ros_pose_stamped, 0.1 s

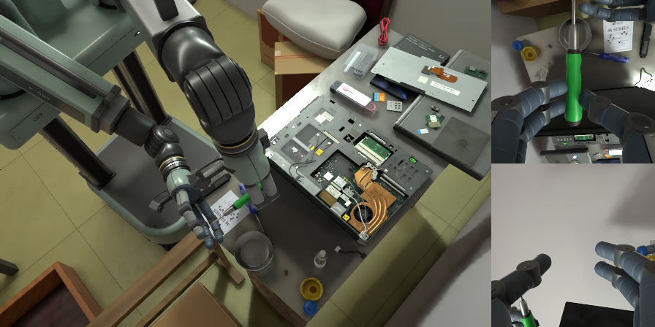R 628 -179 175, 91 -41 4, 13 20 -97, 45, tips 0 -32 146, 12 31 147, -12 30 147. L 679 -81 276, 10 4 -99, -93 36 -8, 9, tips 0 13 145, 12 -13 146, -12 -13 147. Camera 864 -259 828, -36 32 -87, 78 62 -10
right_pose: {position: {x: 0.6281, y: -0.1794, z: 0.1752}, orientation: {x: -0.308, y: 0.622, z: -0.555, w: 0.459}}
right_gripper: {position: 0.0449}
right_thumb: {thumb_x: 0.0000, thumb_y: -0.0316, thumb_z: 0.1456}
right_index: {index_x: 0.0115, index_y: 0.0306, index_z: 0.1467}
right_middle: {middle_x: -0.0115, middle_y: 0.0303, middle_z: 0.1468}
left_pose: {position: {x: 0.6790, y: -0.0815, z: 0.2764}, orientation: {x: -0.566, y: 0.823, z: -0.013, w: 0.051}}
left_gripper: {position: 0.0090}
left_thumb: {thumb_x: 0.0000, thumb_y: 0.0130, thumb_z: 0.1450}
left_index: {index_x: 0.0115, index_y: -0.0130, index_z: 0.1462}
left_middle: {middle_x: -0.0115, middle_y: -0.0131, middle_z: 0.1467}

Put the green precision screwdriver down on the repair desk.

right_pose: {position: {x: 0.6281, y: -0.2085, z: 0.1755}, orientation: {x: -0.293, y: 0.630, z: -0.565, w: 0.445}}
right_gripper: {position: 0.0456}
right_thumb: {thumb_x: 0.0000, thumb_y: -0.0319, thumb_z: 0.1459}
right_index: {index_x: 0.0115, index_y: 0.0311, index_z: 0.1466}
right_middle: {middle_x: -0.0115, middle_y: 0.0312, middle_z: 0.1466}
left_pose: {position: {x: 0.6598, y: -0.0366, z: 0.3161}, orientation: {x: -0.576, y: 0.816, z: -0.030, w: 0.033}}
left_gripper: {position: 0.0000}
left_thumb: {thumb_x: 0.0000, thumb_y: -0.0025, thumb_z: 0.1379}
left_index: {index_x: 0.0115, index_y: -0.0010, index_z: 0.1413}
left_middle: {middle_x: -0.0115, middle_y: -0.0001, middle_z: 0.1408}
